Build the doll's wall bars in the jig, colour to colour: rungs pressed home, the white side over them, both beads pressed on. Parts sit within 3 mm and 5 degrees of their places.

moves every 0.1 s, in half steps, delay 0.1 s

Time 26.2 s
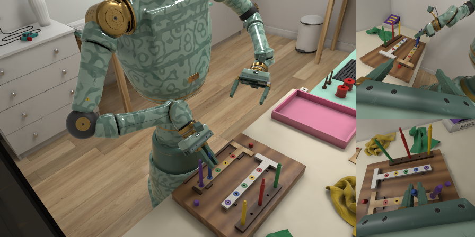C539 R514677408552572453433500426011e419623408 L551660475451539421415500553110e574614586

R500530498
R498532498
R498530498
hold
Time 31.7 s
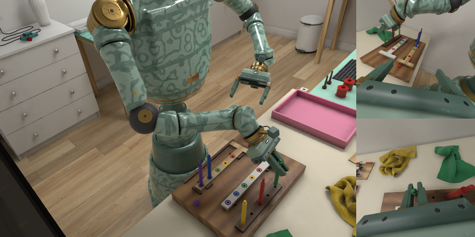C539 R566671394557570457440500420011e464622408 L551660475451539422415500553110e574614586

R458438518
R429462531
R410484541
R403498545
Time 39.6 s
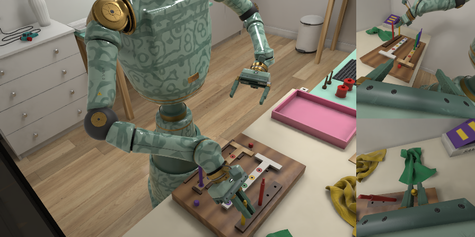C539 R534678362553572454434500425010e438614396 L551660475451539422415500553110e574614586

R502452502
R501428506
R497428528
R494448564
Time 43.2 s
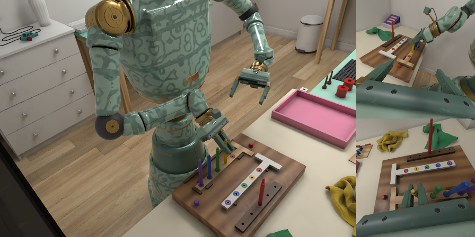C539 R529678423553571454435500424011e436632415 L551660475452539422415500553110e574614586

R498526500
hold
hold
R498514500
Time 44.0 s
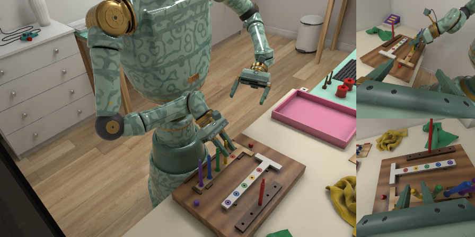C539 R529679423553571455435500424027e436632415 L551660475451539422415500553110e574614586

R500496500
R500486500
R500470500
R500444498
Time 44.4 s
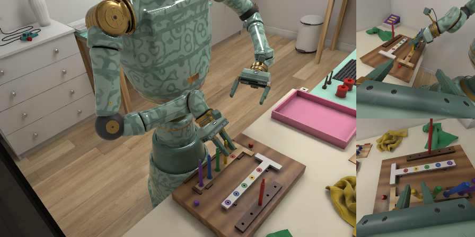C539 R529677423553571454435500424027e436632415 L551660475451539422415500553110e574614586

R501426490
R509432465500498500500
R516450435500496500503
R523472414498496498500
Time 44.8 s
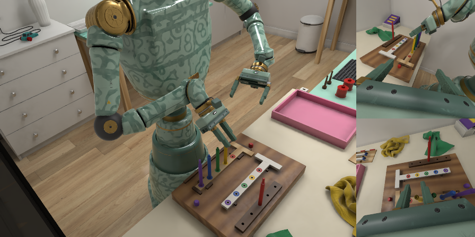C539 R531663418554571455436500424027e436628410 L551660475451539421415500553110e574614586

R524492404498496498500
R526502402500494498500
R528506402
R531520413498496500500
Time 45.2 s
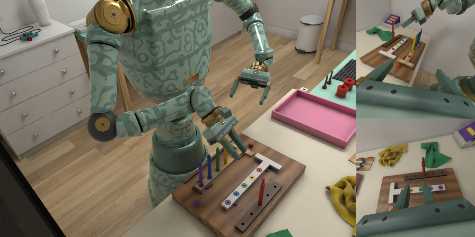C539 R536662398556571457438501421030e436619400 L551660475452539422415500552110e574614586

R533530429
R528530457
R518522476
R509514491
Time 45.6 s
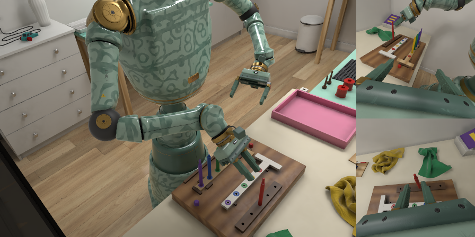C539 R542667385557570457439500421030e441618399 L551660475451539422415500552110e574614586

R504508498
hold
hold
hold
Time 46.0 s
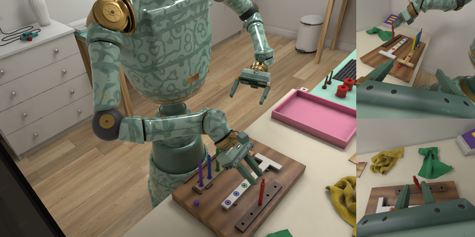C539 R543669384557570457439500421030e441618399 L551660475451539422415500553110e574614586

R505508494
R513518487500498500500
R524530478
R531536475
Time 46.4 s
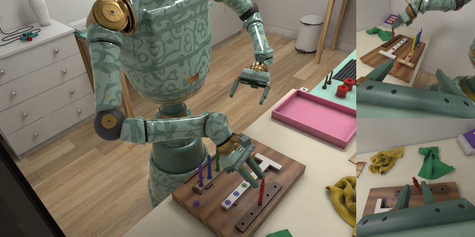C539 R546673382557570457440500420030e444618400 L551660475452539422415500553110e574614586

R526534478
R519524486
R511512493
R506506497
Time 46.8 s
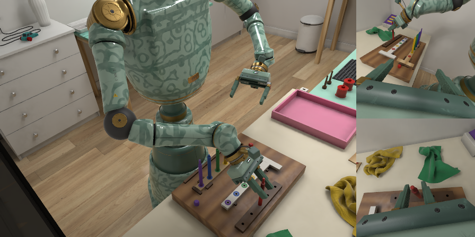C539 R551678378557570457440500420030e450619401 L551660475451539422415500553110e574614586

hold
hold
hold
R498500502502500500470
hold
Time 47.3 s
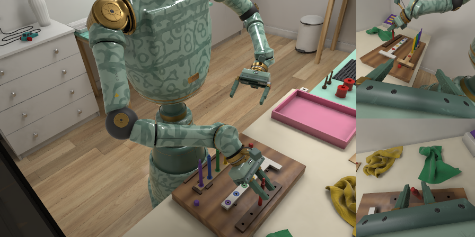C539 R551678378557570457440500420027e450619401 L551660475451539422415500553110e574614586

hold
hold
R500490500
R500474500
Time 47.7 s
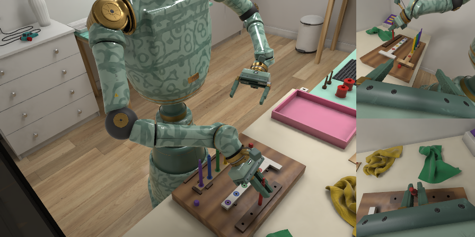C539 R551678378557570457440500420011e450619401 L551660475451539422415500553110e574614586

R500450504
R497426510500500498500
R491426533
R481452568
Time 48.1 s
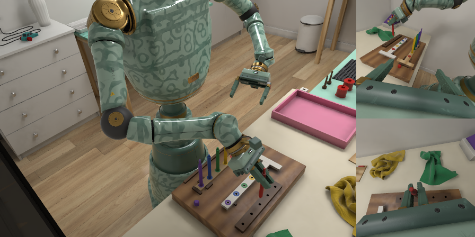C539 R550665381558570458440501420011e447616398 L551660475451539422415500553110e574614586

R476478598
R473494608
R471502610
R471504612
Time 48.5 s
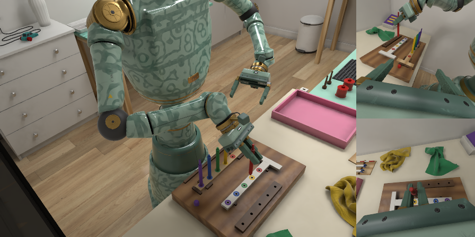C539 R544662402557570458440501420011e444622403 L551660475451539422415500553110e574614586

R473504612
R473504612
R474516598
R481536574
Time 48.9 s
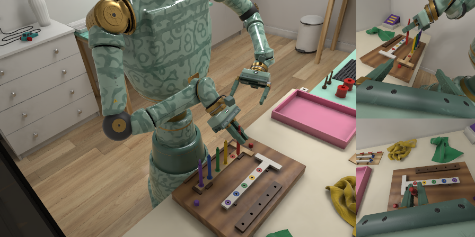C539 R538664424557570458440501420011e444631413 L551660475451539422415500553110e574614586

R487548547
R496546522
R497536506500500500500
R500522500
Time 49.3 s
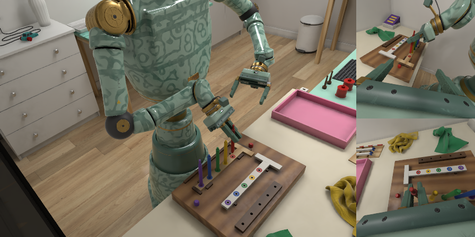C539 R537673431557570457440501420011e443634417 L551660475451539422415500553110e574614586

R500510500
R500506500
hold
hold
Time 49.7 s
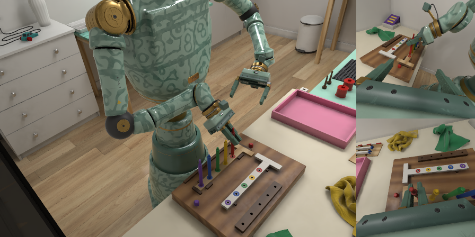C539 R537675431557570457440501420011e443634418 L551660475451539422415500553110e574614586

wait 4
R500504502
R502508504
R502508504
R502508500
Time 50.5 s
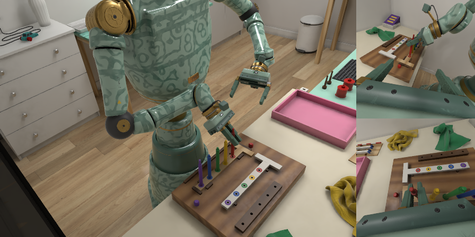C539 R537676431557570458440501420011e443634418 L551660475451539422415500553110e574614586

R500510500
R500512500
R500516500
R500522500
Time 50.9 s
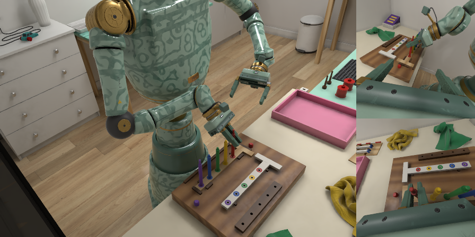C539 R537677431557570457440501420011e443634418 L551660475451539422415500553110e574614586

R500528500
R500532500
R500532498
R498526500
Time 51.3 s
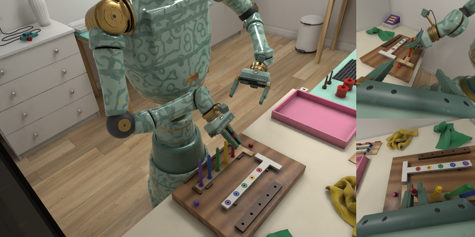C539 R537679431558569457440500420011e444634418 L551660475452539421415500553110e574614586

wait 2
R498526500
R500524500504500502500
R500514500
R500502500504500502516
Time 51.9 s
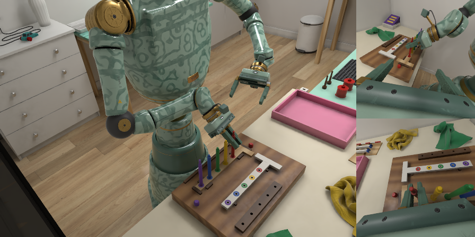C539 R537679431558570457440501420011e444634418 L551660475452539421415500553110e574614586

R498500500
hold
hold
R500496500
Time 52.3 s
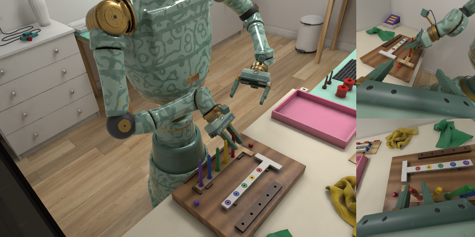C539 R537679431557571458440501420027e443634418 L551660475451539422415500553110e574614586

R500484500
R500466500
R500440500
R500422496500498500500
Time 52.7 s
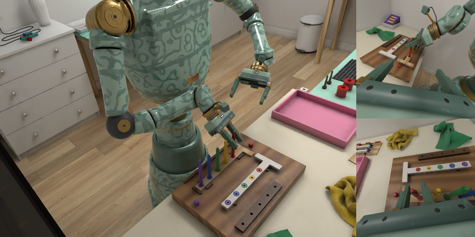C539 R537674431557571458440501420027e443634418 L551660475451539422415500553110e574614586

R501422474500484502500
R499436450498468502500
R499462432500452500500
R497486423500444500500
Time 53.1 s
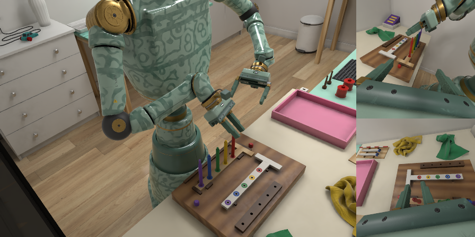C539 R538659424563571467453501412027e439623404 L551660475451538421415500553110e574614586

R494496419500442502500
R492500421500442502500
R492502423502440502500
R493502429502444500500
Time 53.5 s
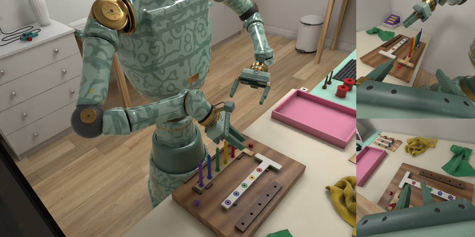C539 R536659408570571495492501400027e430601389 L551660475451539421415500552110e574614586

R497498449500466498500e516410461
Re525430472
R498498496500498500500e526444480
Re525454486
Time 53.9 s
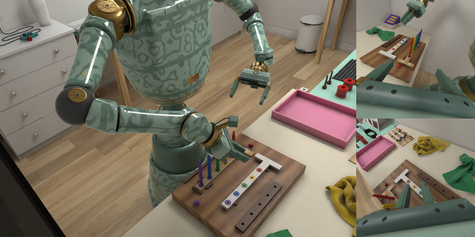C539 R536659400570570510513501401027e434586383 L551660475451539422415500553110e574614586

R500500500e527456489
Re529460491
Re527464493
Re525466494
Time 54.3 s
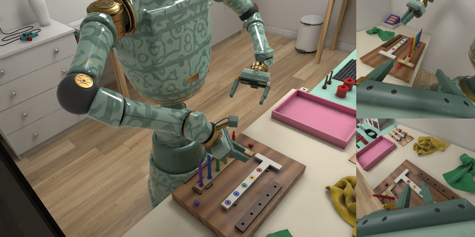C539 R536659399570570510513501401027e439578381 L551660475451539422415500553110e574614586

Re524470496
R500498500e522474498
R502498500e520474498
Re520480500
